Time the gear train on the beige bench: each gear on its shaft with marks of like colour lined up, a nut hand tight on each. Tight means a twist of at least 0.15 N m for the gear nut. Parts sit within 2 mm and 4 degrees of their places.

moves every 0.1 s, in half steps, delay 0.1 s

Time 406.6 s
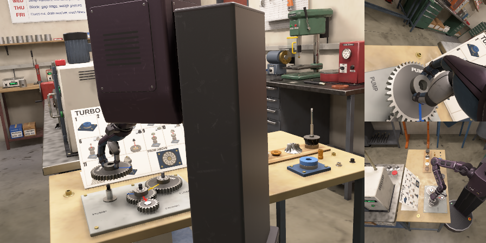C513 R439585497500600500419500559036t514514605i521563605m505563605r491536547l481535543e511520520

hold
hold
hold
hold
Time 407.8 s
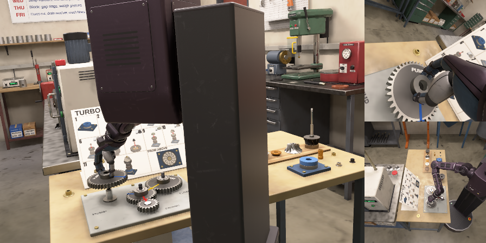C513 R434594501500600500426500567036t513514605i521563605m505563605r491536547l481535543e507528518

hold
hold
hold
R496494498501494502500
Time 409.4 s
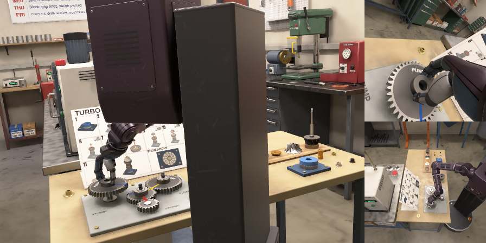C513 R433601501499600499422500563036t513514605i521563605m505563605r491536547l481535543e507530516

R502502496
R501502497
R500502500
R499498498
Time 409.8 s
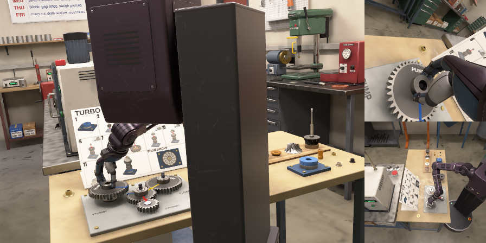C513 R433603501500600499422500563036t513514605i521563605m505563605r491536547l481535543e507531516

hold
hold
Ri496478493m501480492
hold
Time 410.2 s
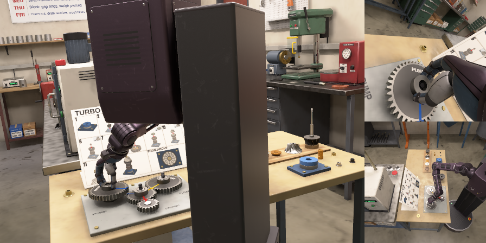C513 R433603501500600499422500563036t513514605i520563605m505563605r491536547l481535543e507532516

hold
Ri498479494m499482493
R501494497
R501500497
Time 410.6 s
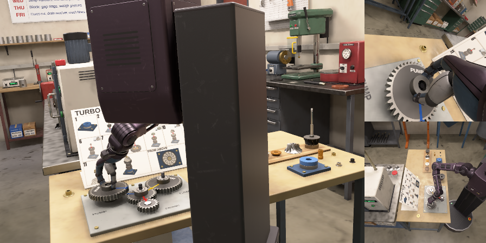C513 R433603501499600500422500563036t513514605i518563605m507562605r491536547l481535543e507532516

R501502497
R501502497
R501502497
R502502499
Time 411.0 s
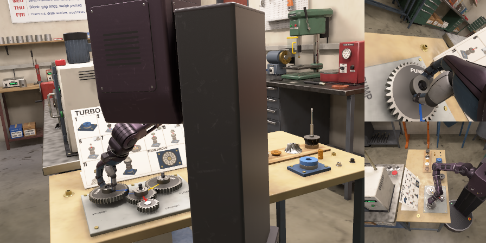C513 R433605501499600500422500563036t513514605i518563605m507562605r491536547l481535543e507533515

R502502499
R501502497
R501502497
R501500497
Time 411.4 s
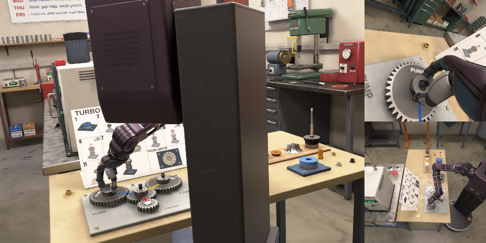C513 R433608501500600500422500563036t513514605i518563605m507562605r491536547l481535543e507534514

R501498497
hold
hold
R499504498t501521495i500490498m500490497
R499502498t500499500i500499500m500499500
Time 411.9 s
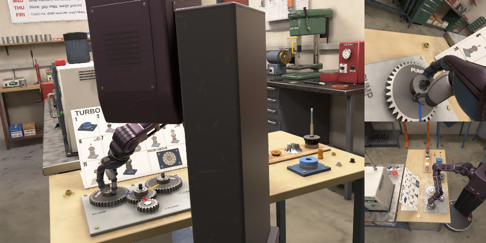C513 R433608501499600500422500563036t513514605i518563605m507562605r491536547l481535543e507534514

R501500497t500498500i500502500m500502500
R501498497t500496500i499504500m500504500
R501494497t500490499i500511500m500510500r500500501l500500501
R501486497i501514500m499514500r501497503l501498504
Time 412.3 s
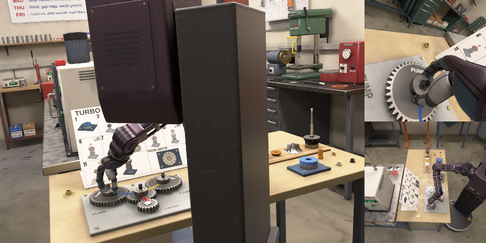C513 R433608501499600500422500563042t513510605i518565605m506565605r491536547l481535543e507534514

R501472497t500495500i502507500m499507500r500499504l500499503
R497458499501500502500t500501500i501500500m499501500r500498504l501498504
R489442505503500505500i501496500r500500505l500500503
R477430509508502509500l500500501e496470516
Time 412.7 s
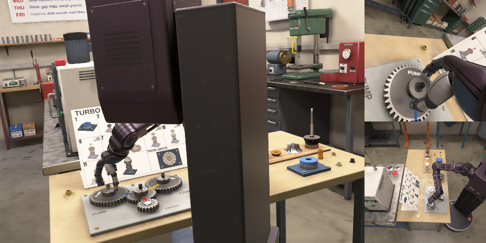C513 R433601501498600500422499563058t513504604i519574606m505574606r491534551l482534547e507530516

R455440518518502522500r500500503l500500501
R432462527527502533500l500500501
R419482536530504538500r500500501
R412492540526504535500
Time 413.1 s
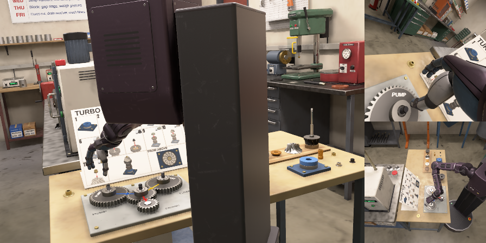C513 R424591506484598512425480563055t513505604i520573606m505573606r492534555l482534548e505531517

R403504545510502517500
R396514549493502493500l501500501e420516492
R406526546479504473500e405500497
R421536539471504464500
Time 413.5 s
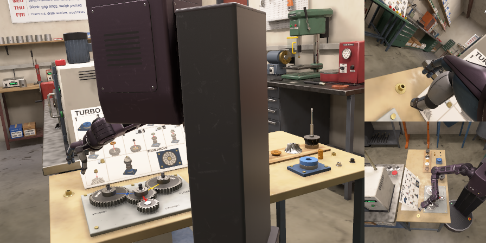C513 R401592517476595518429470563055t513505604i520573606m505573606r492534555l482534549e489538513

R441550527472502466500l500499500
R463554516479502473500l500499500
R483544506488502484500
R496526500
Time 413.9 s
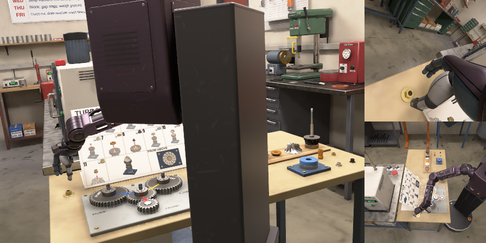C513 R391603522499600501426499568055t513505604i520573606m505573606r492534555l482533550e473539509

R501510497
hold
R501500497
hold
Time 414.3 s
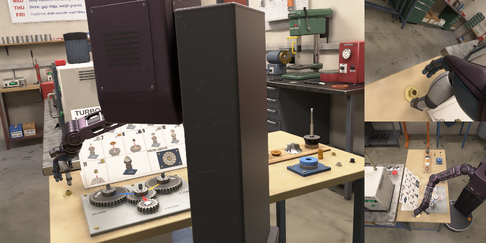C513 R391605522500600500426500568055t513505604i520573606m505573606r492534555l482533550e473539509

Rt500501500
Rt499499500i499503500m500495498
Rt499494501i497508501m499483491
Rt500488500i495513499m499468475
Rt500486499i494513498m500469463
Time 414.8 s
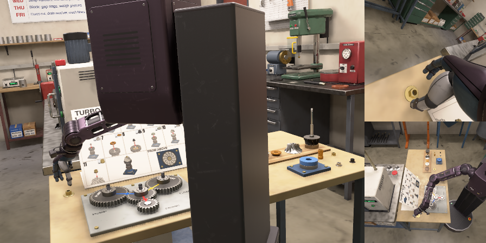C513 R391605522500600500426500568056t512502605i518579606m505562600r492534555l482533550e473539509

Rm501481467
hold
hold
Rm500500498
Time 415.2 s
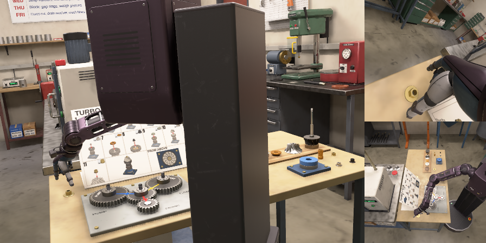C513 R391605522500600500426500568060t512490603i513589604m505536563r492534555l482533550e473539509

R502500499500498500500t500504501i499495501m500500499
R504508500500490500500t500511501i500488501
R509518499500480500500t500514501i500488501
R512530500500476500500t500513500i500487500
R510538501500476500500t500511500i500487500
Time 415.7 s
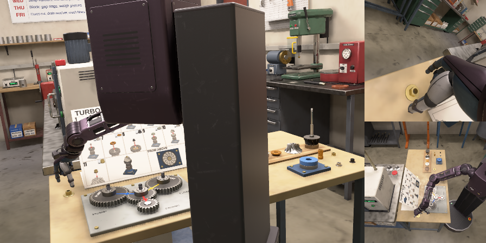C513 R392608522500600500422500562045t513499605i513578605m505536563r492534555l482533550e474539509

R507534500t500512500i500487500
R502524499500494500500t500506500i500496500
R501514497t501517498i501486498m500500498r500500498l500500499
Rt500502500i500497500m500500499r500500501l500500501
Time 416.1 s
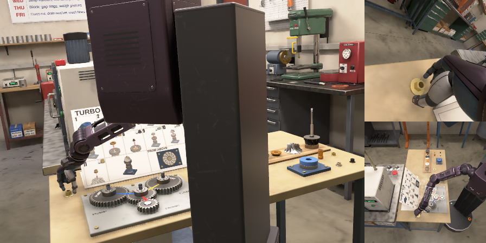C513 R393615523500600500415500553025t512513605i513565605m505536563r492534555l482533550e474541508

Rt500502500m500501500r500500501
Rt500507499i500492499m500501500r500500501l501500500
Rt500503500i500496500m500500501l501500500
Rt500504500
